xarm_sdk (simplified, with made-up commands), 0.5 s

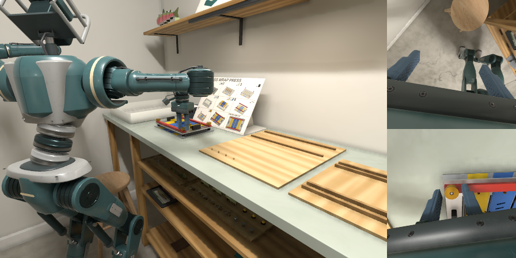R 328 -379 55, 0 0 -100, 44 90 0, 37. L 365 370 236, 0 0 -100, 0 -100 0, 110. Base. Camera -602 -726 327, 92 29 -28, 29 -96 -3
right.set_servo_cartesian([327.7, -378.5, 55.3, 179.8, -0.1, 154.0])
right.set_gripper_position(284)
left.set_servo_cartesian([364.7, 369.6, 235.6, -180.0, 0.0, 0.1])
left.set_gripper_position(850)
base.move(0.0, 0.0, 0.0)

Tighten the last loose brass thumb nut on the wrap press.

right.set_servo_cartesian([327.9, -378.5, 55.5, 179.8, 0.0, 154.0])
right.set_gripper_position(121)
base.move(-0.1, -0.1, 0.0)
